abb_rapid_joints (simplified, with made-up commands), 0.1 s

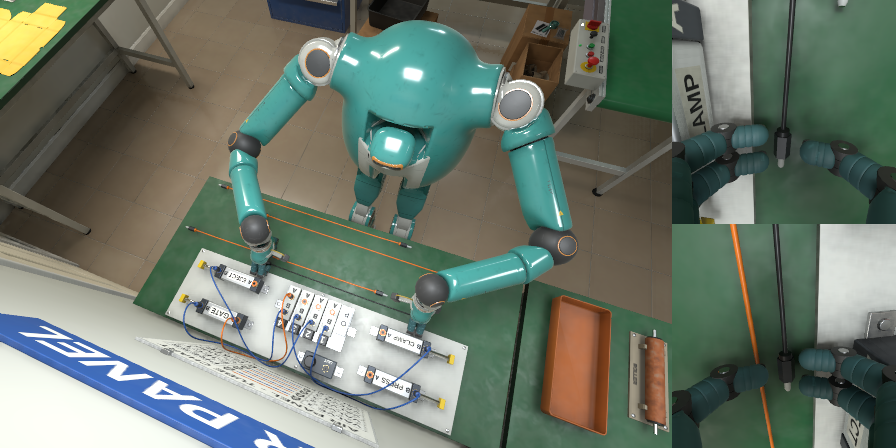R joints 45 44 -33 95 49 -100 39, 486 -268 16, 10 -8 -99, 100 0 10, 22, tips 0 -21 129, 12 19 131, -12 19 131. L joints 58 47 -54 97 60 -91 56, 480 208 16, 10 8 -99, -99 -2 -10, 23, tips 0 21 129, 12 -20 130, -12 -19 130. Torso joints 483. Base. Camera 651 75 955, -35 -19 -92, -36 93 -5
T_ROB_R: MoveAbsJ [44.7,43.8,-32.5,95.0,49.4,-100.0,39.3], v10, fine, tool0;
T_ROB_R: g_MoveTo 22.3;
T_ROB_R: Set_thumb [0.0,-20.5,129.4];
T_ROB_R: Set_index [11.5,19.1,130.6];
T_ROB_R: Set_middle [-11.5,18.6,130.5];
T_ROB_L: MoveAbsJ [57.5,47.5,-53.9,96.7,59.6,-91.1,56.2], v10, fine, tool0;
T_ROB_L: g_MoveTo 22.6;
T_ROB_L: Set_thumb [0.0,20.5,129.2];
T_ROB_L: Set_index [11.5,-19.6,130.5];
T_ROB_L: Set_middle [-11.5,-18.7,130.3];
Set_torso [482.8];
Set_base [0.0,0.0,0.0];

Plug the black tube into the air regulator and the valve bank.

T_ROB_R: MoveAbsJ [42.1,44.6,-32.8,97.9,46.7,-96.7,39.6], v150, fine, tool0;
T_ROB_R: g_MoveTo 22.5;
T_ROB_R: Set_index [11.5,19.7,130.4];
T_ROB_R: Set_middle [-11.5,18.5,130.6];
T_ROB_L: MoveAbsJ [55.7,48.1,-54.5,99.2,56.0,-88.9,58.1], v100, fine, tool0;
T_ROB_L: Set_thumb [0.0,20.9,129.8];
T_ROB_L: Set_index [11.5,-19.5,130.4];
T_ROB_L: Set_middle [-11.5,-18.6,130.3];
